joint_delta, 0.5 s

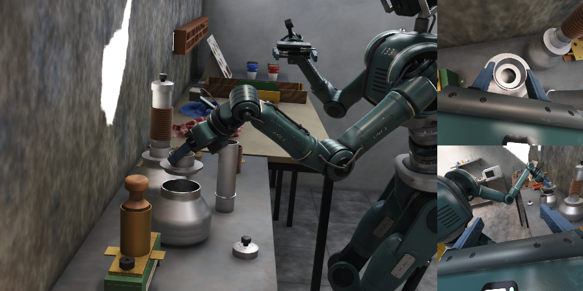R joints 28 38 3 116 -55 85 -38, 361 -157 1192, -9 99 -13, 100 8 -2, 110. L joints 45 19 26 76 30 -94 135, 619 433 1016, 66 -27 -70, -38 -92 -1, 58. Torso joints 428. Base. Camera 424 1609 1393, 9 -96 -28, -99 -11 6

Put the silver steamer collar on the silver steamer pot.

L484505513486508515479489
